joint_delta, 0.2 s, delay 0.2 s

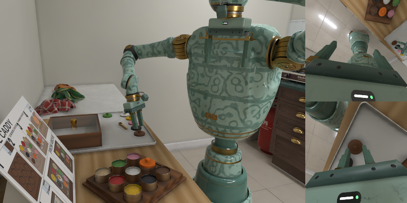R joints 68 77 -94 126 -123 72 -76, 310 -293 874, -6 23 -97, 97 25 0, 36. L joints 128 41 -88 116 -100 122 -144, 357 152 1222, -1 -1 -100, 0 -100 1, 110. Torso joints 357. Base. Camera 1019 510 1296, -68 -68 -27, -71 70 2

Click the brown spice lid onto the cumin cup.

R493501498497500488500500 B500500500
